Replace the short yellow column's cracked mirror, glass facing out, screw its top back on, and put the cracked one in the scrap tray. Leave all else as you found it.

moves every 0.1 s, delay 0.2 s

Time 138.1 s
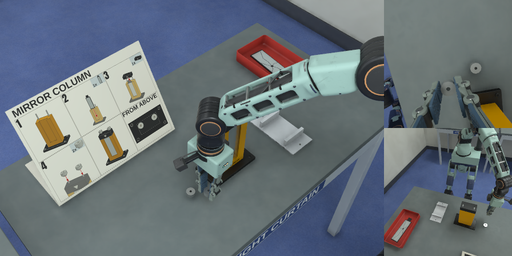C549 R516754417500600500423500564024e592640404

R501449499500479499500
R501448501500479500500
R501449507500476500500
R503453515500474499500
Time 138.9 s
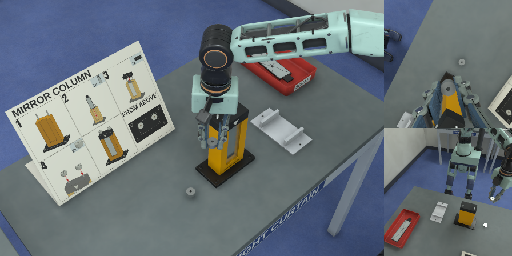C549 R518715429500600501400500495024e603630409

R507503549500475500500
R507505544500478500500
R505510530501485500500
R502514515501493500500
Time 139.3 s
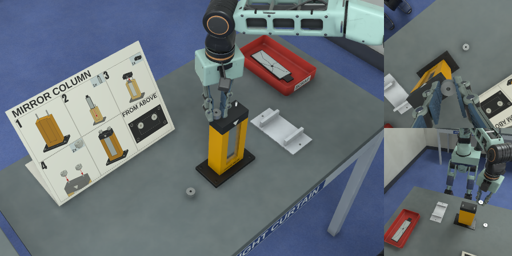C549 R521715449500600500409500459024e604637419

R500510504501497500500
hold
hold
hold
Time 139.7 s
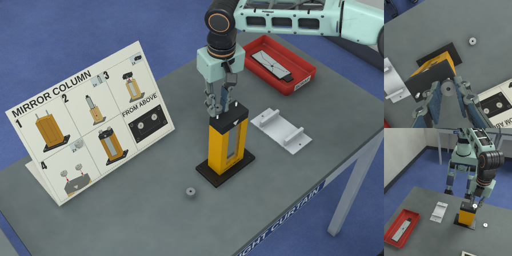C549 R522719453500600501412500452024e604639421

R500500499
R500501498499500500500
R501502497
hold
R500501500
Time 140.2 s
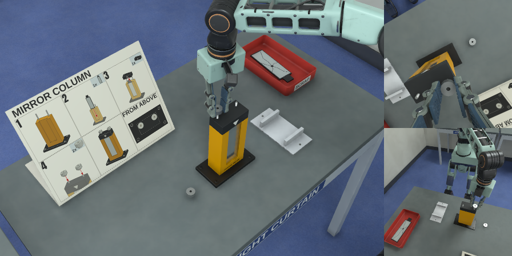C549 R522719453500600500412500452024e604638421

R500503500
R500505500
R500505500
R500504500
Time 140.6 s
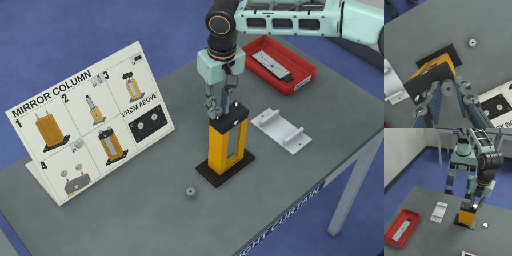C549 R522720452500600500412500452024e604639421

R500505500
R500504500
R500502500
hold
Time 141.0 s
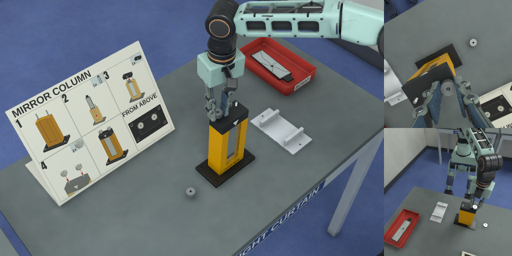C549 R522722453500600500412500452024e604639422

R500501500
hold
R500501500500501500500
R500501500500508500500
R500501500500518501500
R500501500500534501500
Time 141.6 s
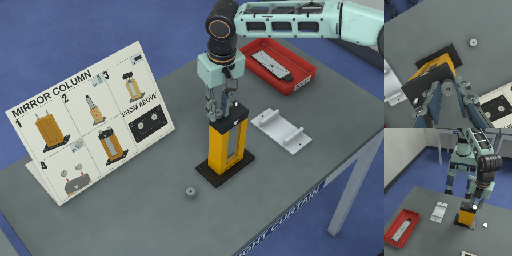C549 R522722453500600500411500454024e604639421

R500501500499548501500
R500501500499554501500
R500501500500556500500
R501501500500556500500
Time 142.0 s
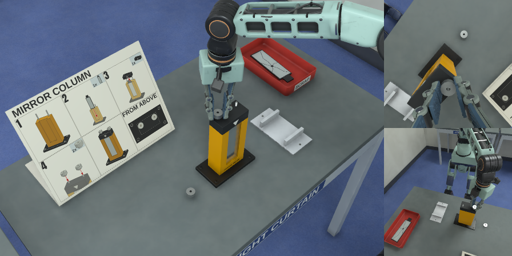C549 R522723453499600499402499518024e603638419

R501500499500556500500
R501500499500556500500
R502500499500556500500
R502500499500555500500
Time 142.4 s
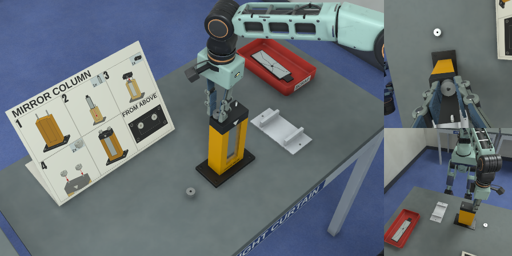C549 R522723453499600500439500580024e600637415

R502500498499556500500
R502500498499556500500
R502500497499556500500
R502500497499556500500
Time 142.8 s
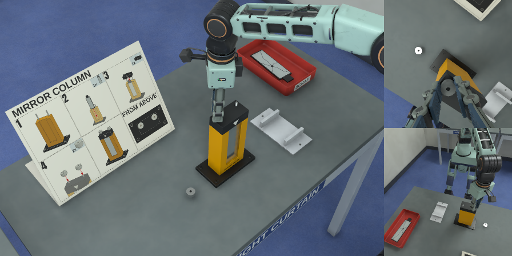C549 R522723453499600500518500598024e598636411

R502500496499556500500
R501500496499556500500
R501500496498556500500
R501500495498557501500
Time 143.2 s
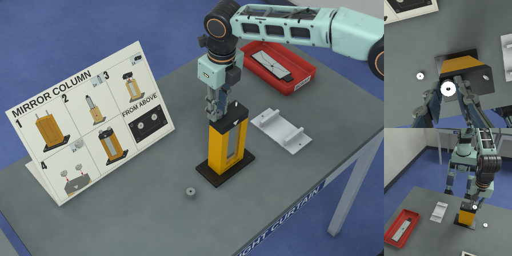C549 R522723454499600501585500553024e596636407

R500500495499556501500
R500499495499555501500
R499499495499556501500
R499499495499555501500
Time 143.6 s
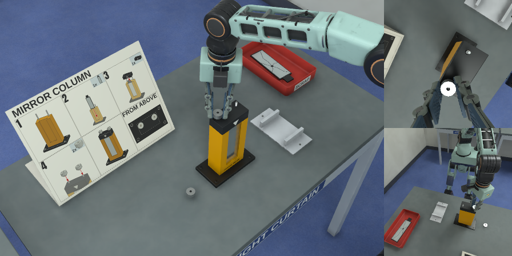C549 R522723454500600501596500472024e594636404

R499499495499555501500
R498499495499556501500
R498499495499554501500
R498499495499540501500
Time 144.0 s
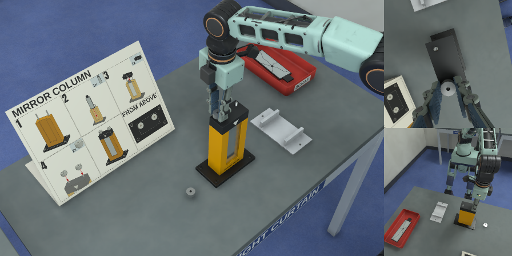C549 R523723454500600500543500410024e592638400

R498499496499524501510
R498499496499504501509
R498500497500486501500
R499500500500467500500
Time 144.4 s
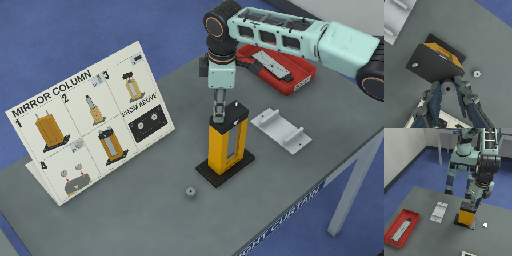C549 R522723453500600500495500400032e591638398

R500500500500452500500
R500500500500445500500
R501500500500445500500
R500500500500444500500
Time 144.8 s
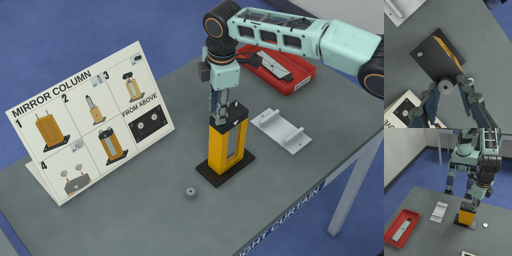C549 R522723452500600500548500412033e593637401

R500500501501444500500
R500499501501444500500
R500500500500445500500
R500500501500445500500
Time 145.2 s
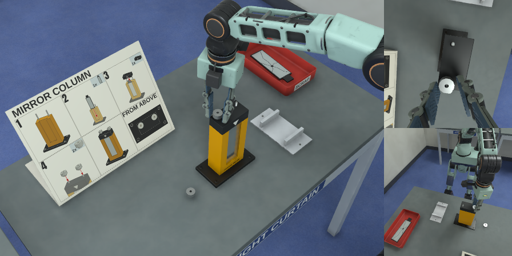C549 R522723452500600500597500477033e595636405

R500500501501445500500
R500500500501444500500
R501501500500444499500
R501501500500444499500
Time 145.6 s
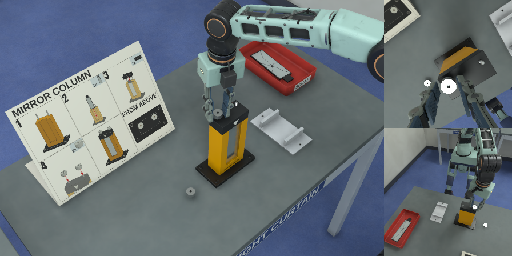C549 R522723453499600500583501556033e597635408

R500500500500445500500
R500499500500445500500
R500500500501444500500
R500501501501444500500
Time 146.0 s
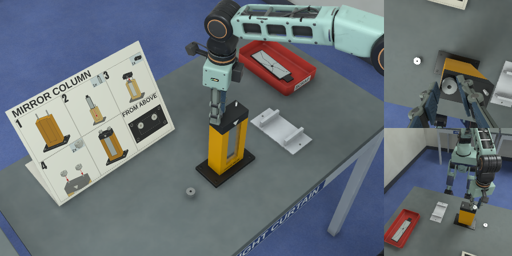C549 R522723452499600500513501599033e599636412

R500500501500444499500
R500500500500444499500
R500501500500444500500
R501500500500445500500
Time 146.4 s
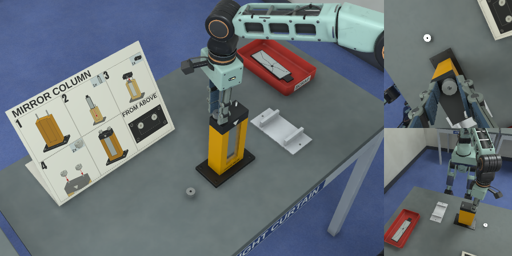C549 R522723453500600500435500576033e601637416

R501500500500448500500
R500500500500459500500
R500500500501476500467
R499500500501496500500
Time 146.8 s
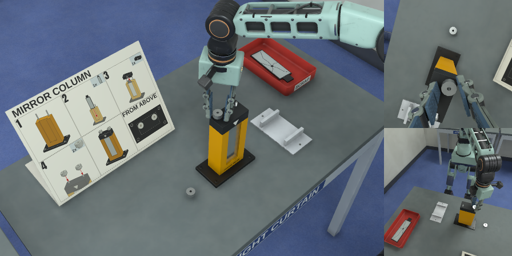C549 R522723452499600499400499507033e603638420

R500500500500514500500
R500501500499534500500
R500500500500548500500
R501500500500555500500
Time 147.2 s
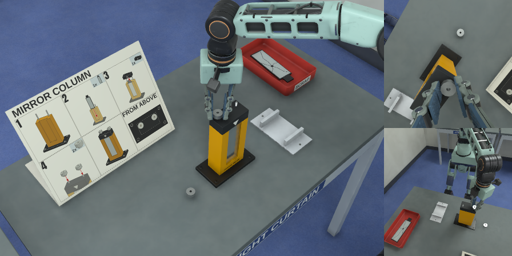C549 R522723452499600500401499510025e603638419

R501500500500556500500
R501500499500556500500
R502500499500556500500
R502500499500556500500
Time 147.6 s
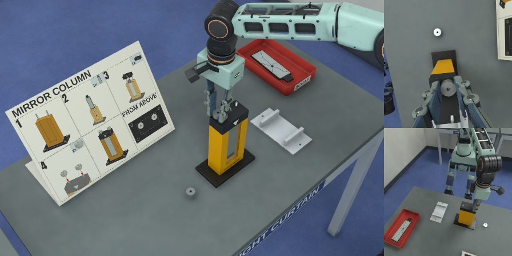C549 R521723453499600500439500579024e600637415

R502500498499556500500
R502500498499557500500
R502500497499556500500
R502500497499556500500
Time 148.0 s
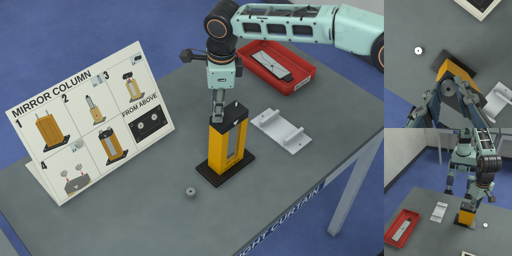C549 R521723453499600500528500596024e599636411

R502500496499555500500
R501500496498556500500
R501500496498555500500
R501500495499556500500
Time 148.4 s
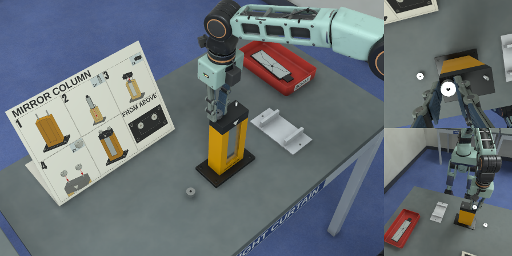C549 R522723454499600501590500543024e596636407

R500499495499556500500
R500499495499556500500
R499499495499556501500
R499499495499555501500
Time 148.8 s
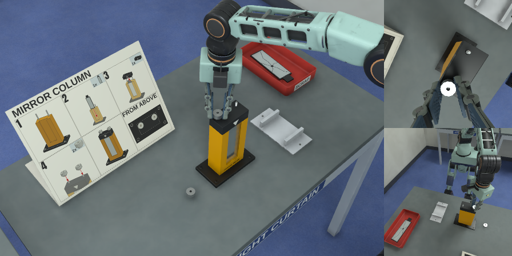C549 R522723454500600501592500462024e594637404

R499499495499555501500
R498499495499555501500
R498499495499553501500
R498499495499540501500
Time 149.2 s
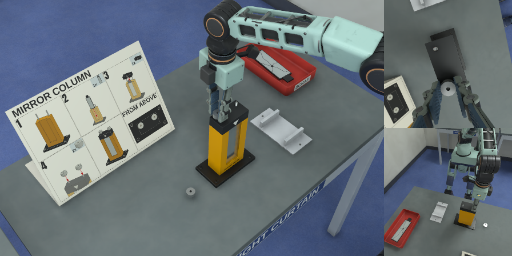C549 R523723454500600500534500406024e592637400

R498499496499526501500
R498499496499513500500
hold
hold
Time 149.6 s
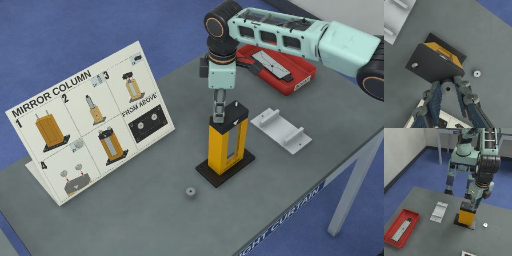C549 R523723453500600500492500400024e591638398

R500500499500500500500
hold
hold
hold
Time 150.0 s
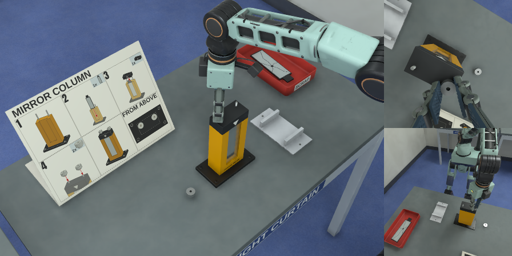C549 R523723453500600500490500401024e590638398

R500500500500500500500
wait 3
R500500500500498500510
R499500498499490501509
R498499497499481501500
R499499498500465500500
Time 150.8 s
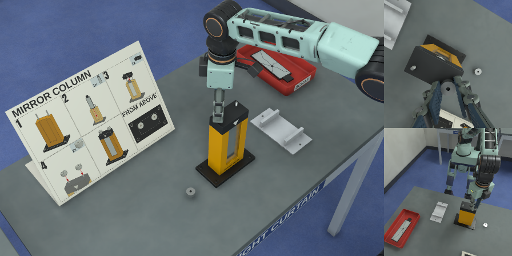C549 R522723453500600500492500400030e591638399

R499500499501452500500
R500500500501446500500
R501500500500444500500
R500500500500445500500
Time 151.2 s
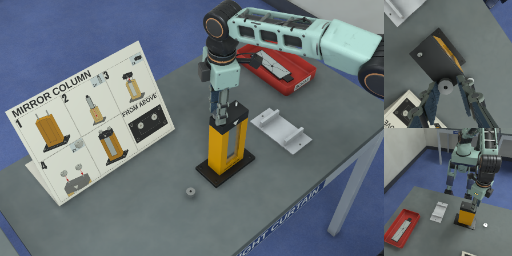C549 R522723453499600500548500412033e593637401

R500500501500445500500
R500500501501444500500
R500500500501444500500
R500500500500445499500
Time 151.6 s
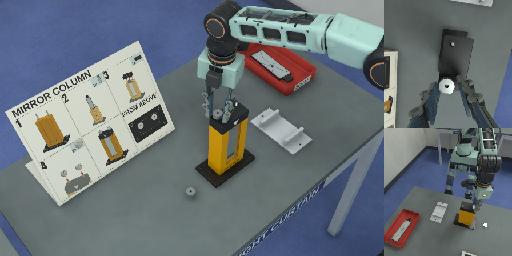C549 R522723453499600500597500477033e595636405

R501500500500444499500
R500501501500444500500
R500500500500445500500
R500500500501444500500
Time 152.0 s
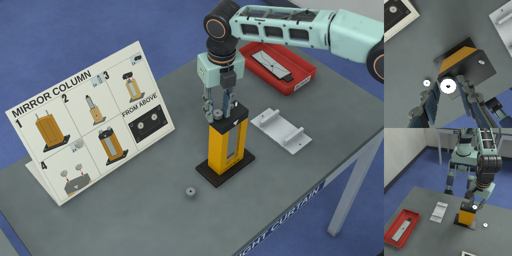C549 R522723453500600500583500556033e597636409

R500500500501444500500
R501500500500444500500
R500501500500444499500
R500501501500445499500
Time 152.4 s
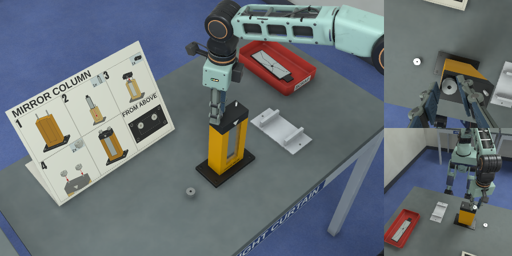C549 R522723452499600500513500599033e600636412

R500500500500445500500
R500500500500445500500
R500500500501444500500
R500500500501445500500
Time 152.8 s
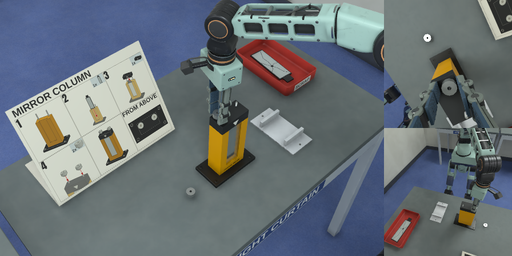C549 R522723453499600499428500569033e601637417

R501500500500447499500
R501500500500459499500
R499501500500475500467
R499500500500496500500
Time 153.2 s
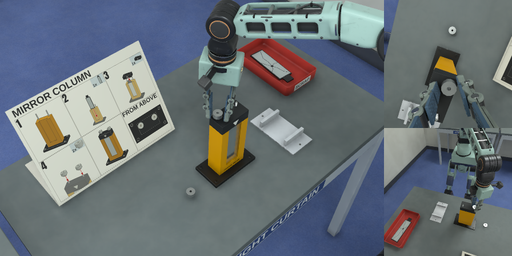C549 R522723453500600500400500507033e603638420

R500500500500514500500
R500500500500534501500
R501500500500549501500
R501500500500555500500
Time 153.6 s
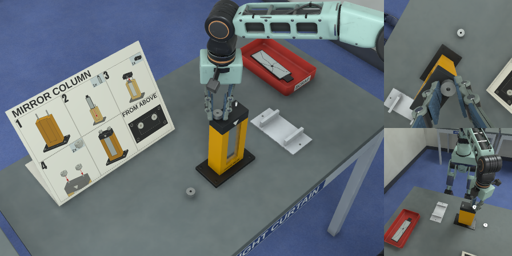C549 R522723452499600500402499518025e603638419

R501500500499557500500
R501500500499557500500
R502499499500557500500
R502499499500557500500
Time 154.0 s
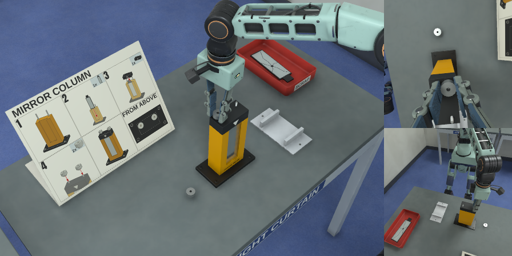C549 R522723453499600500438500579024e601637415

R502499498499557500500
R502499498499557500500
R502499498499556500500
R502499497499556500500
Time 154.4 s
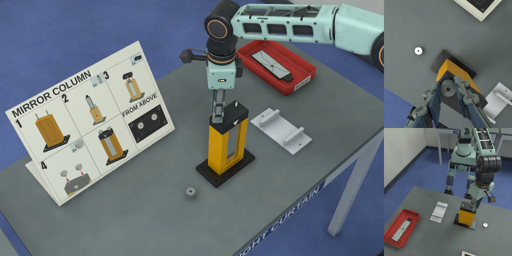C549 R521723453499600500518500598024e599636411

R502499497499556500500
R502499496498557500500
R501499496498557500500
R501499495498556500500
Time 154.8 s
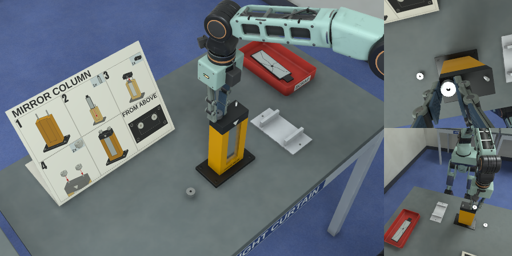C549 R522723454499600501585500553024e596636407

R501499495499556501500
R500499495499557501500
R500499495498556501500
R499499495498556501500
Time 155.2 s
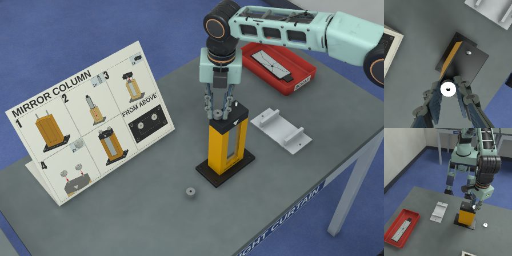C549 R522724454500600501596500472024e594637404

R499499495499556501500
R498498495499556500500
R498498495499553500500
R498498495499541501500
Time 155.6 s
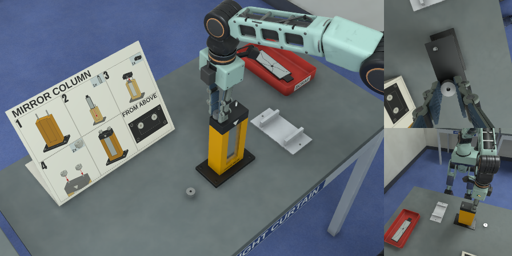C549 R523724454500600500544500410024e592638400

R498498496499525501510
R498499496499505501509
R498499496500486500500
R500500500500467500500
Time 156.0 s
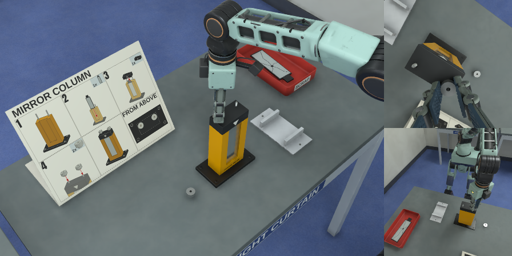C549 R522723453500600500495500400028e591638399

R499500500500452500500
R500500500500445500500
R500500500500444500500
R500500501500444500500
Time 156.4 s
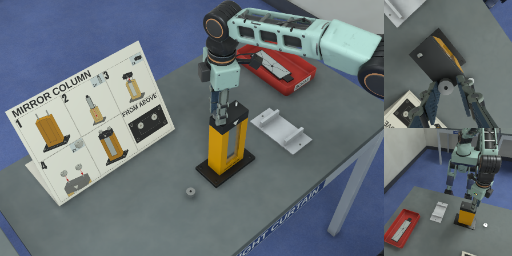C549 R522723452500600500547500412033e592637401

R500500501500444500500
R500500500500445500500
R500499500500445500500
R500499500501444500500
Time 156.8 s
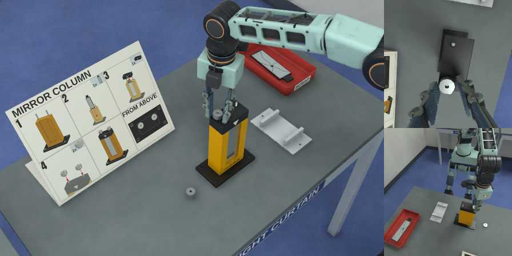C549 R522723453500600500597500476033e595636405

R500500501501445500500
R500501500500445500500
R501501500500444499500
R501500500500444499500
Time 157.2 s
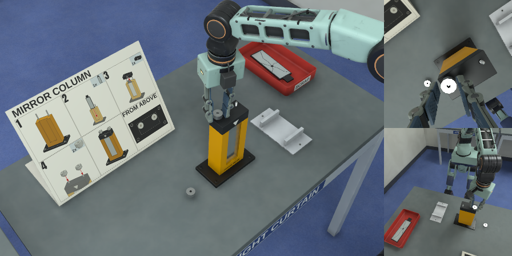C549 R522723453499600500583500556033e597636409

R500500500500444500500
R500500501500445500500
R500500500500445500500
R500500500501445500500
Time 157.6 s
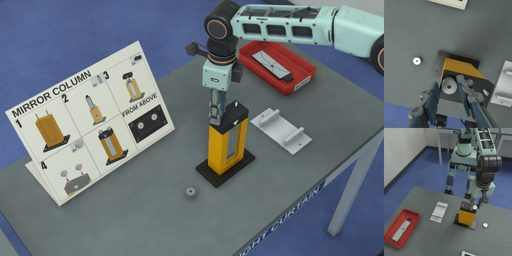C549 R522723453499600500503500600033e599636413

R500500500501445500500
R500500500500444499500
R500501500500444499500
R500501500500444500500
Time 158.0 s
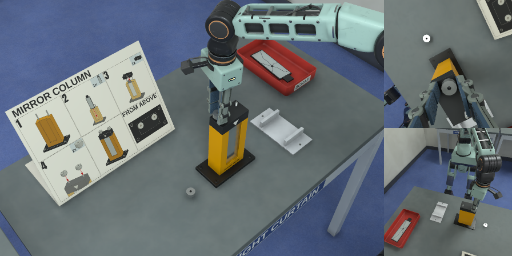C549 R522723452499600500436500577033e601637416

R501500500500444500500
R501500500500444500500
R500500500500447500500
R500500500501460500500
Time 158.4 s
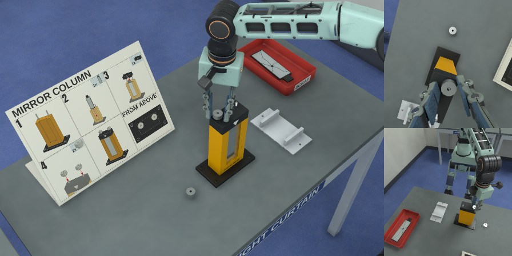C549 R522723453499600499400499504033e603638420

R500500500501475500500
R500500500500488500500
hold
hold
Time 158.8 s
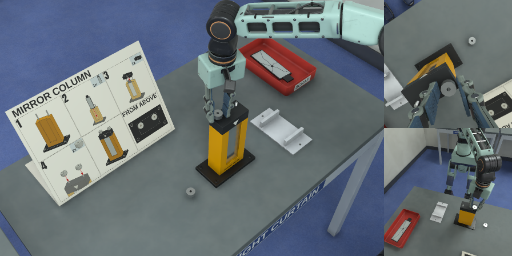C549 R522723452499600500412499453033e604639422

hold
R500501500500508500467
R500501500500519500500
R499500500500533500500
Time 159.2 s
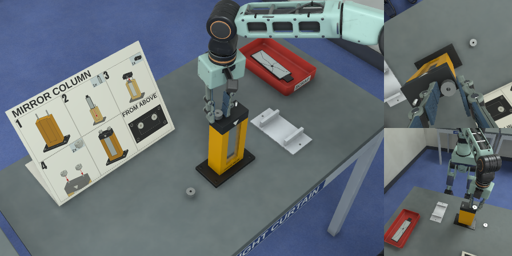C549 R522723453499600500410499456033e604639422

R500499500500545500500
R500499500500551500500
R500499500500553500500
R501499500500553501500
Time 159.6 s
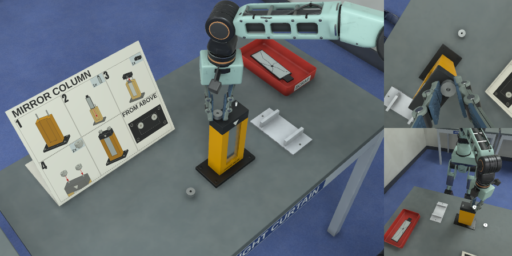C549 R522724452499600500401500515025e602638419

R501499500500552501500
R501499500500552500500
R502499499500552500500
R502499499500552500500
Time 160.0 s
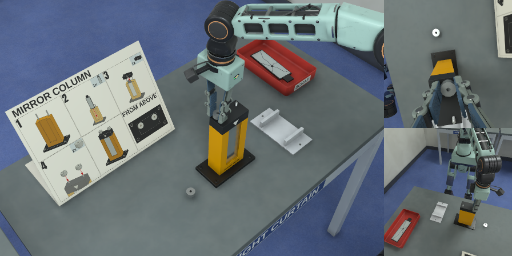C549 R521724453499600500449500586024e601637415

R502499499500553500500
R502498498499552500500
R502498498499552500500
R502498497499553500500
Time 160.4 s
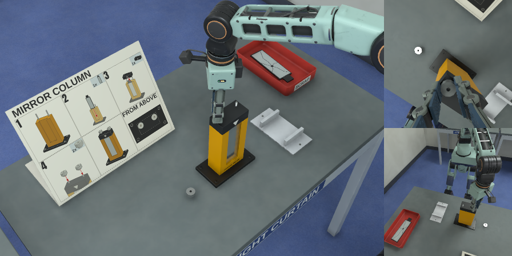C549 R521724453499600500515500599024e599636412

R502498497499553500500
R502498496499552500500
R502498496499552500500
R501498496499552501500
